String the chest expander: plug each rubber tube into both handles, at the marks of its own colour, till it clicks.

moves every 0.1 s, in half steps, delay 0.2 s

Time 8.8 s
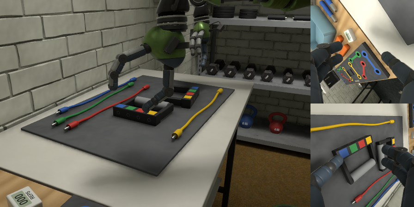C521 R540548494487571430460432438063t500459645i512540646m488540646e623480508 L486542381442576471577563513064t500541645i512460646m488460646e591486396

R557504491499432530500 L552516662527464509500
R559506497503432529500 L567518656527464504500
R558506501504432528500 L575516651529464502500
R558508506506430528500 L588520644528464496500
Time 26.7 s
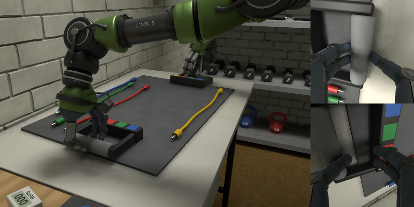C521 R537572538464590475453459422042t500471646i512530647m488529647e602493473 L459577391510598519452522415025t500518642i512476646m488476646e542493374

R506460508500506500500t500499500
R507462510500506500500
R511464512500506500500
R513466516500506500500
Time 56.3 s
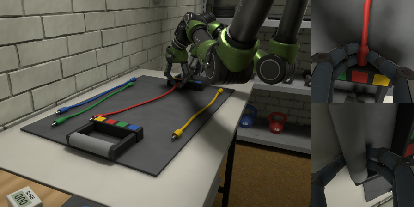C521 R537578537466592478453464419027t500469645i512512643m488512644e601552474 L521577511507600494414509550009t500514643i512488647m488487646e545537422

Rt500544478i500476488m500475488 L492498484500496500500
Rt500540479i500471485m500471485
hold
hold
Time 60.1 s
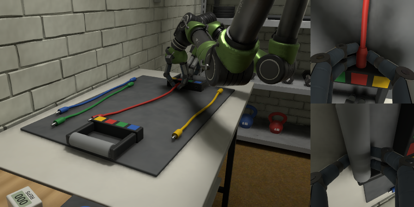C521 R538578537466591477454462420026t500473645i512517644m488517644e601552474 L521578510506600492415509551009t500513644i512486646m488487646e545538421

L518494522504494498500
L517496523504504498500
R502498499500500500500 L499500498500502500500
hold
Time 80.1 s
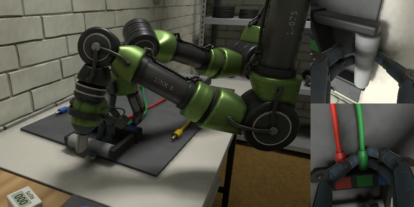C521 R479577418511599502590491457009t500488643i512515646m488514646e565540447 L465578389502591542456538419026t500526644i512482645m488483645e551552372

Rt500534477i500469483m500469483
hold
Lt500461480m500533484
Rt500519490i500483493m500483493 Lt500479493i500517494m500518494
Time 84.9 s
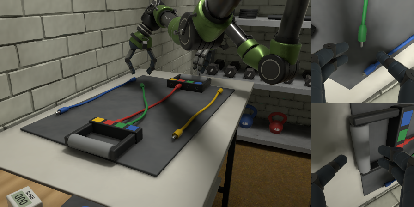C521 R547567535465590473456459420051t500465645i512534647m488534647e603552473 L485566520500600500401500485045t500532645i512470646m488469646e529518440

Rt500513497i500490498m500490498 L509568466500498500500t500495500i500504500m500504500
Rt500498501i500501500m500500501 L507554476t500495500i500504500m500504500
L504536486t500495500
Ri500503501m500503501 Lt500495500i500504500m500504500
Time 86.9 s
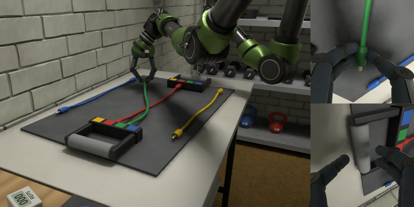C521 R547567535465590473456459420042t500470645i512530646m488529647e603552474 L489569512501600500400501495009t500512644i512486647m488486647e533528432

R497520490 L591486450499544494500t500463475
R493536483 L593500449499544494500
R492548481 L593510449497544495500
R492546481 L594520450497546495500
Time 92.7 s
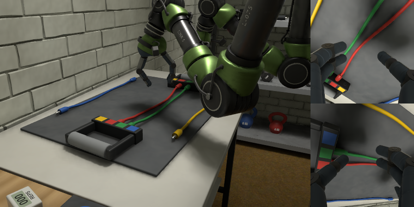C521 R536559490486597478506478403045t500469645i512531647m488531646e612552466 L499560462520598508402521492051t500534645i512466647m488466647e539548395

R448506329514440497500 L399506356509444491500
R448506329514442497500 L399508356510444493500
R448506329513444495500 L399510356510444493500
R448508329513442495500 L400512358511444494500
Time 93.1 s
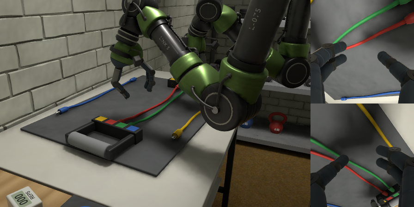C521 R527560463495599484538486409045t500469645i512531647m488531646e606552467 L482561440522596520411528464051t500535645i512466647m488466647e538550385

R450510328512442498500 L400514358512444496500
R450514329513440502500 L400516358512444498500
R453516335512442505500 L405518363512446498500
R461518358510450506500 L419520382511454499500
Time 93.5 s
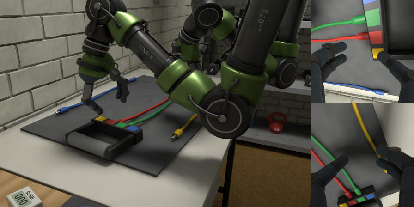C521 R519561436502600492565492424045t500469645i512531647m488531646e594551461 L466563417518593532428535440051t500535645i512466647m488466647e535550379

R471518389508460507500 L438520408507464501500
R482514432505474504500 L464514444503476501500
R492508468
R497502490
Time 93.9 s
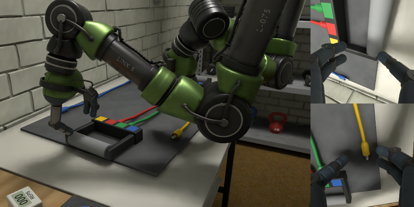C521 R512564412501600500584499446045t500469645i512531647m488531646e586548451 L451566397509590543447541426051t500535645i512466647m488466647e531550375

hold
R500500500498500501500 L501498502500500500500
hold
hold
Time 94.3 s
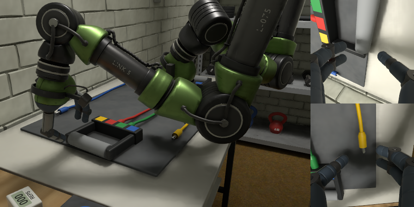C521 R511565408500600501587500451045t500469645i512531647m488531646e585548449 L449567394507590543451541423051t500535645i512466647m488466647e530549374

R509522509t500505500i500495500m500495500 Lt500496499i500503499m500503499
R516546517 L503498501t500483496i500514497m500514497
R518568522500498500500i500495500 Lt500495499i500504499m500504499
R517572520t500505500i500495500m500495500 Lt500481495i500516497m500515497
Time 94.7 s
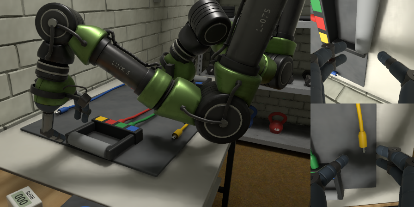C521 R511566408500600500587500451044t500469645i512530647m488530646e585548449 L449567394507590544451541423050t500534645i512467647m488467647e530549374

R512558514t500505500i500495500m500495500 Lt500506502i500496501m500496501
R508538507i500495500
Rt500505500i500495500m500495500 Li500492502m500492502
R503508501t500505500i500495500m500496500 Lm500496501
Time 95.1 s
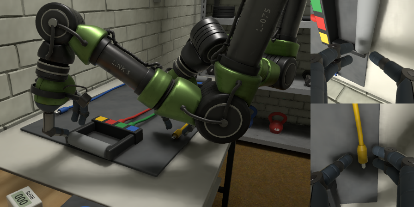C521 R513576411500600500588500452031t500476645i512524647m488524646e591550454 L449567394507590543451541423024t500519642i512479645m488478645e530549374

Ri500495500m500496500
R502502499t500505500i500495500m500496500
Rt500505500i500495500m500496500
R503502501i500494499m500496500
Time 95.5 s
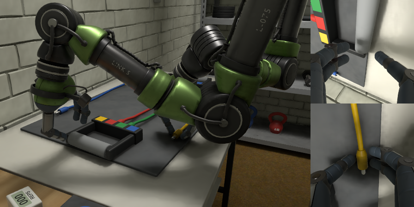C521 R513579411500600500588500452021t500481645i512518647m488519646e592550455 L449567394507590544451541423042t500530645i512471647m488471646e530549374

R501504502t500505500m500495500
Rt500499500i500494499m500501500
Rt500507497i500493498m500494498
R503502501t500522488i500481492m500482492
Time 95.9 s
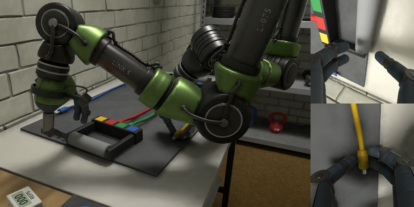C521 R513579411500600500588500452014t500485646i512516647m488516647e592550455 L449567394507590544451541423042t500530645i512471647m488471646e530549374

R501490502t500535478i500471485m500471485
R497470504t500536475i500467482m500468483
R480438513498500501500t500534477
R461416525499502498500t500533478 L503498501
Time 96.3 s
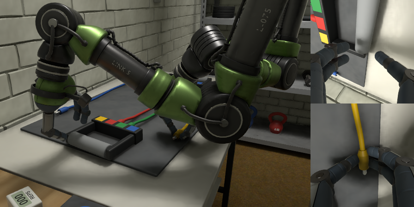C521 R513579411501600500588500452010t500488644i512515647m488515646e592550455 L449567394507590544451541423042t500530645i512471647m488471646e530549374

R429424545498502496500 L506508506
R405450559497504495500m500468483 L506520511500502500500
R386480572496504493500 L509538518
R379498575 L511548521
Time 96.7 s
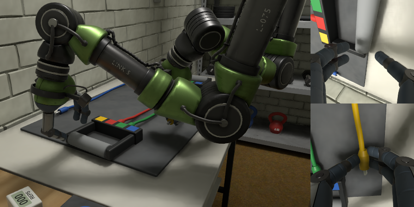C521 R508568414501600499587499451009t500489643i512516647m488515646e586548452 L449567394507590544451541423042t500530645i512471647m488471646e530549374

R376512574497502495500 L512548519501502502500
R381522570498502496500 L512538514
R391536560498502496500 L508522507
R406546550498502496500
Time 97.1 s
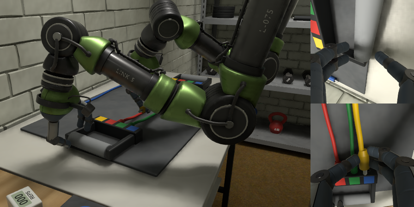C521 R489567426505600497586494450009t500489643i512516647m488515646e573544452 L450574397507590543450541424042t500530645i512471647m488471646e534550374

R434550533t500532479i500467481m500467482
R457546518
R482532505
R494516501
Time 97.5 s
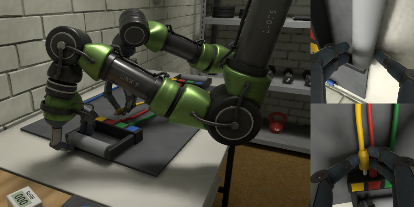C521 R472573434508600496585491449009t500489643i512516647m488515646e562539453 L451577398507590544449541424042t500530645i512471647m488471646e536551374

hold
L503498501
hold
hold
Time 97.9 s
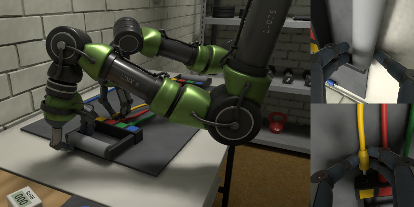C521 R470578435508600496585491449009t500489643i512516647m488515646e561539453 L451577398507590544449541424042t500530645i512471647m488471646e536551374

hold
Rt500532480i500466481m500467481
R504498503 L504498503
hold
R504498503
L504498503
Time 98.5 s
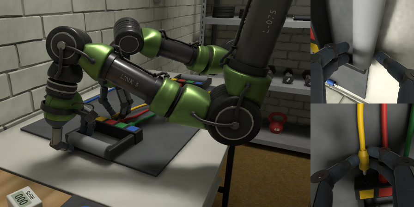C521 R470578435508600496585491449009t500489643i512515647m488515646e561539453 L451577398507590544449541424042t500530645i512471647m488471646e536551374

hold
hold
hold
R499498494t500531481 L504498495t500496500i500505500m500505500
R495496487500502500500 L504498491
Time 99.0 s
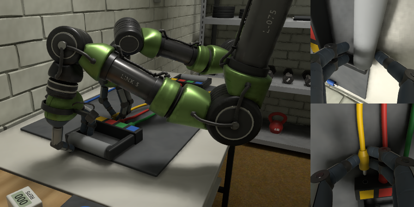C521 R470578435508600496585491449009t500489643i512515647m488515646e561539453 L451577398507590544449541424042t500530645i512471647m488471646e536551374

R493496483 L504498491t500496500i500505500
R493498483 L503498494t500496500i500505500m500505500
R491498482 Lt500496500i500505500m500504500
R489498479 Lt500496500i500501500m500505500
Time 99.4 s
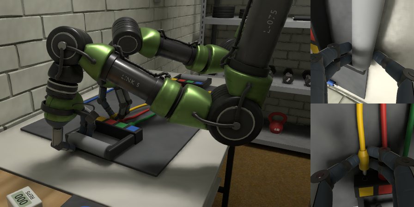C521 R469578433508600496585491448009t500489643i512515647m488515646e560538453 L451577397507590544449541424033t500526645i512475647m488475646e536551374

R488498477 L503500501498500501500t500494498i500506498m500505498
R487498475 L503502501496498502500t500478491i500518493m500517494
R487498475 L506502508t500465481i500530487m500528488
R485498472 L510500515t500462477i500532485m500531486
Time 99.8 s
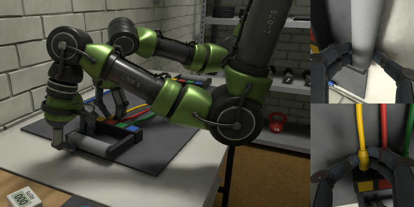C521 R467578430508600496585491448010t500489643i512515647m488515646e558537451 L451577397507590543449541424030t500524645i512477647m488478646e536551374

R485498472499496503500 L517500523t500461478
R485498472499494503500 L519500526500502500500t500461478i500529487m500528488
R488498473497500504500t500534477i500468483m500469484 L519500528i500528487m500527488
R490498472497506504500 L517502527m500525488
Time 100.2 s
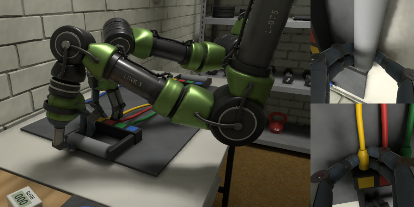C521 R465578428509600497585491448009t500489643i512515647m488515646e555535449 L452577397505591542450539422026t500526644i512482645m488483645e537551374

R490498476497504504500 L515502524
R491498478497498504500
hold
R493498479496502502500
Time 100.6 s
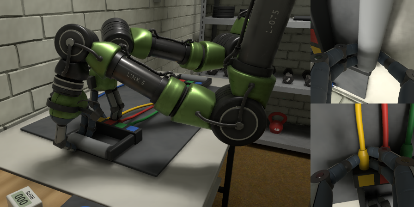C521 R464578427508600497585491448009t500489643i512515647m488515646e555534448 L452577398504591540450537422027t500531644i512487644m488488644e538551374

R499498489 L507504512
R506498499 L502504504
R510498506 L499504498
R513498511 L498504496
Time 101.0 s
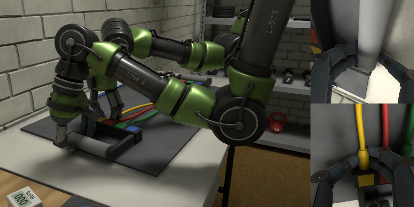C521 R464578427509600497585491449009t500489643i512515647m488515646e555534449 L452577398504591540450537422026t500531644i512487644m488487644e538551374

L498502496
R509498509 Lt500460479i500529485m500528486
hold
R506498508
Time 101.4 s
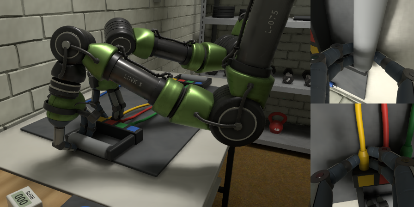C521 R465578428508600496585491448009t500489643i512516647m488515646e556535449 L452578397506591542449539423026t500524644i512481645m488481645e537551374

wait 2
Rt500518490i500483493m500483493 Lt500480493i500517494m500517494
R504494507t500499500i500499500m500499500 L501496497t500501500i500501500m500501500
R504482507t500499500i500501500m500501500 L499482494t500502500i500499500m500499500
R505468509t500498500i500502500m500503500 L499466489t500503500i500498500m500498500
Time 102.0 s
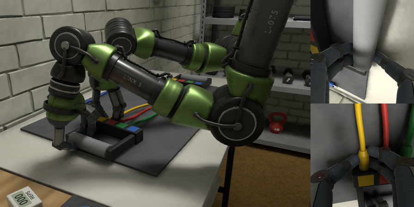C521 R465578428508600495585491448010t500489643i512516647m488516647e556535450 L452578397506590543449540424027t500525644i512480646m488480645e537551374

R508448511t500497500i500504500m500503500 L499444485t500503500i500497500m500497500
R516434521500504500500t500491501i500508500m500507500 L505428488498502501500t500505500i500492500m500493500
R533430550497516499500t500482502i500516500m500515500 L531420515496520500500t500504501m500492501
R553436583494532497500t500482502m500514500 L559422552492538502500
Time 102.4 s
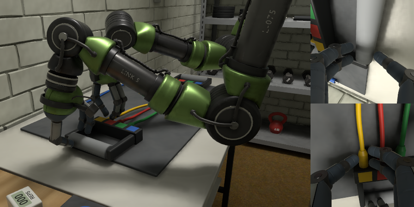C521 R466572429508600496585491448016t500485643i512519647m488519647e556535450 L451572396506590542449539423034t500528644i512477646m488477645e535550374

R571452612491544496500 L587442587488556504500i500497501m500496501
R579466628488550495500 L601462610487564505500
R585478634488552495500t500497500 L608480619487568505500i500499500
R587486635486554496500 L607490622488570507500i500499500m500499500
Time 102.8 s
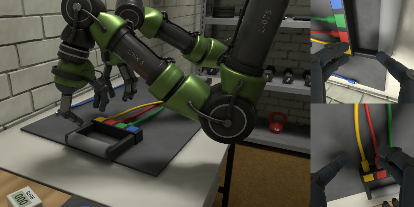C521 R474563442508599491575488435048t500467645i512533647m488533647e559538454 L460561403513592536434535434044t500532645i512470646m488470646e534550376

R587494635487554498500 L607496622489570508500
R588498637487554498500 L607498622489570510500
R586500638487554498500 L610500623491570509500
R586502638488554499500 L611502624492570511500
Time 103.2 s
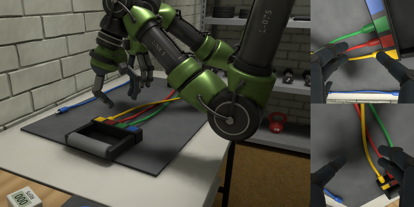C521 R487560463505598481552481417051t500465645i512534647m488533647e568543464 L477559423520595522412527462045t500532645i512469647m488470647e540551379

R585504636489554501500 L611502625495570512500
R587506635489552501500 L610504623496568514500
R589506634488552502500 L612504622498568513500
R587508635488552504500 L611506620498568513500
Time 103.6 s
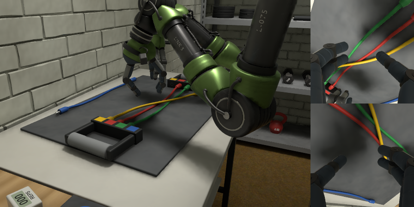C521 R501561486498596474525475406051t500465645i512534647m488533647e578547471 L495560443520598509402520497045t500532645i512469647m488469647e544551381

R587508635489554506500 L610506623500570513500
R586510633491554505500 L610508623500570513500
R588510632492554506500 L611508620502570512500
R587512630492552506500 L611510620505568513500
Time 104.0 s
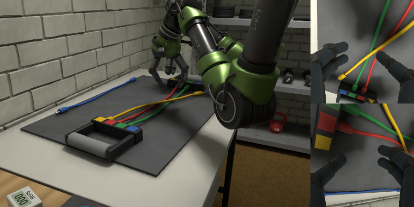C521 R514562508487594469497468405051t500465645i512534647m488533647e587549476 L513561462513599500407513535045t500532645i512469647m488469647e546551387

R586514629493552508500 L610512618507568512500
R582516624493550508500 L608514615508566511500
R571518605495544507500 L594516600507558510500
R555518582497534506500 L572518577506546508500
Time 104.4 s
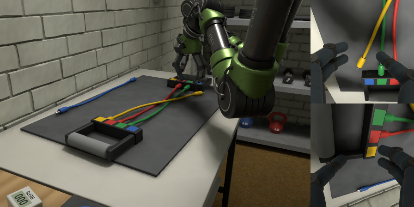C521 R528564529473592470471463412051t500465645i512534647m488533647e592550480 L530562481505600497426505567045t500532645i512469647m488469647e549549395

R534512548497522504500 L545514546505530504500
R516506521
R505500504
hold
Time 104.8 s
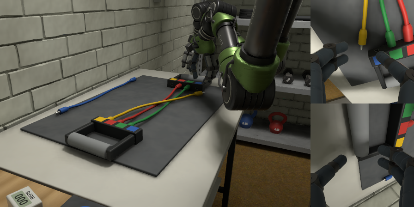C521 R536567542465590473457459420051t500465645i512534647m488533647e595550483 L542565494500600499445501584045t500532645i512469647m488469647e552547401

hold
hold
hold
R500498496 L498500496
hold
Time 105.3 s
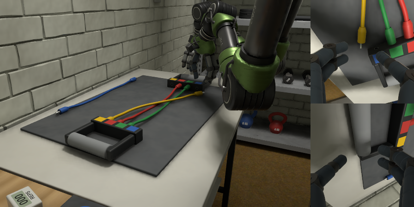C521 R536567543465590473456459420051t500465645i512534647m488533647e595550483 L542565494500600500446500584045t500532645i512469647m488469647e552547402

hold
hold
hold
Rt500504499i500496499m500496499 L493524488t500496500i500505500m500505500
Rt500517496i500486497m500486497 L485548481
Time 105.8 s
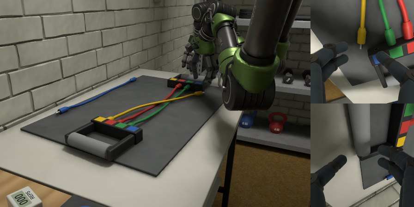C521 R536567543465590473456459420051t500465645i512534647m488533647e595550483 L542565494500600500446500584045t500532645i512469647m488469647e552547401

Rt500505499i500496499m500496499 L481568476500498500500t500496500i500505500m500505500
Rt500519495i500485497m500485497 L483570480t500496500i500505500m500505500
Rt500494502i500504501m500504501 L490556485t500496500i500505500m500505500
L495538491t500496500i500505500m500505500
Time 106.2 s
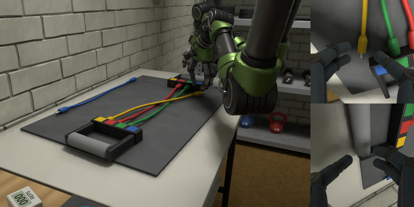C521 R536567543465590473456459420033t500475643i512526645m488525645e595550483 L539573492500600499446501584037t500528645i512474647m488474646e551548397

Ri500508502m500508502 Lt500496500i500505500m500505500
Lt500496500i500505500m500505500
L501502497t500496500i500505500m500505500
L501504497t500496500i500505500m500505500
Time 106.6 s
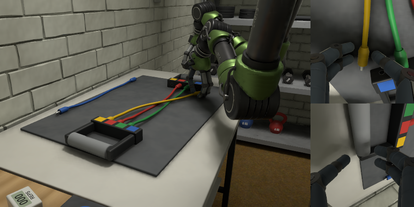C521 R536567543465590473456459420041t500471645i512528646m488528646e595550483 L538579490500600500446500584027t500524645i512479647m488480647e551549394

Lt500496500i500506500m500505500
L500506500t500496501m500505500
Lt500496500m500505500
Lt500496500i500506499m500505500
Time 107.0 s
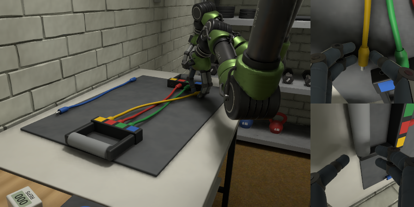C521 R536567542465590473456459420042t500470645i512529647m488529647e595550483 L539579490500600499446501584019t500519645i512480647m488485647e551549394

L499508498t500501500i500507499m500500499
L499506498t500501500m500500499
L501492497i500506500
R501500497 L499472498500498500500i500505500
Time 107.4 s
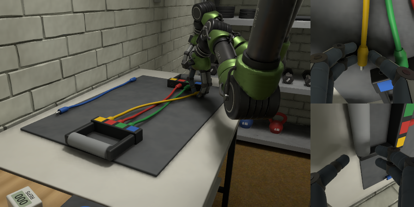C521 R536567542465590473456459420042t500470645i512529647m488529647e595550483 L538579491500600500446500584015t500517645i512484647m488486647e551549394

R498508492 L485440501499488498500i500506500
R498518488502502499500 L466414509496476497500t500492497i500506497m500505498
R494536480 L434422521495464496500t500476489i500516492m500517493
R492548477502504499500 L408450535494460497500t500464478i500526485m500527486
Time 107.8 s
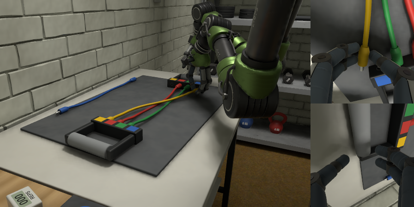C521 R536568542465590473456459420042t500470645i512529647m488529647e595550483 L537574491501600499443501582015t500519646i512488647m488486646e551549395

R491548480500502500500 L388486546494458497500t500463475i500530482m500530483
R494538485 L387514551494458497500t500465476m500531483
R497522490 L399536549495462496500t500466478i500531482
L419552543495466496500t500467479
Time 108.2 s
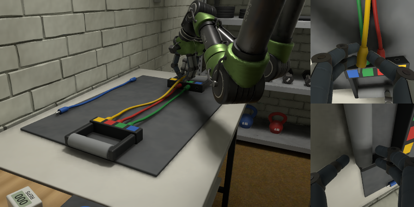C521 R535575539465590474455460420042t500470645i512529647m488529647e597551479 L523567497504600496427505568009t500514643i512488646m488487646e547545407

L446556531
L472550519500488500500
L489534508
L498518501501498502500
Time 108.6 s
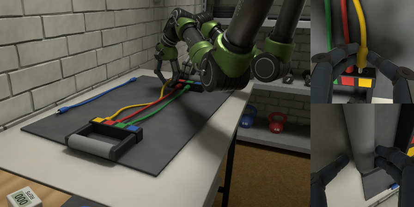C521 R535577539465590474455459421042t500470645i512529647m488529647e598551478 L510574504507600495416509554009t500514643i512487646m488487646e541540416

hold
hold
hold
Rt500503500i500496500m500496500 L504502500495496503500
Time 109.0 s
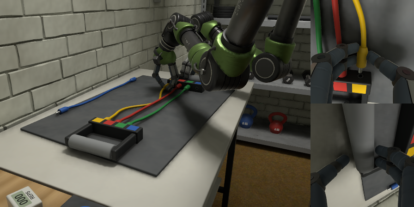C521 R535577539465590474455459421042t500470645i512529647m488529647e598551477 L510577505507600495415509552009t500514643i512487646m488487646e541540417

Rt500504500i500495500m500495500 L506502503491492505500
Rt500504500i500495500m500495500 L507500505
Rt500504500i500499500m500499500 L506498508
Rt500504501 L511500512t500467480i500532481m500532482
Rt500504501m500501500 L514500518
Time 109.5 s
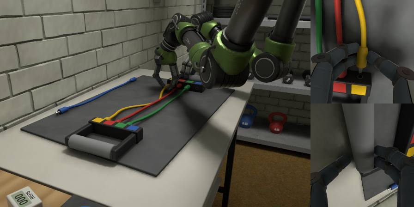C521 R535577539465590474455459421036t500473645i512526647m488526647e598551478 L510578506505600492413509549009t500514643i512487646m488487646e541539419

R501502497502500499500t500504500 L517500523
R498502496504502498500t500506500 L518500525
R495502491t500506500 L518500525
R492500484t500516494i500488497m500488497 L518500526
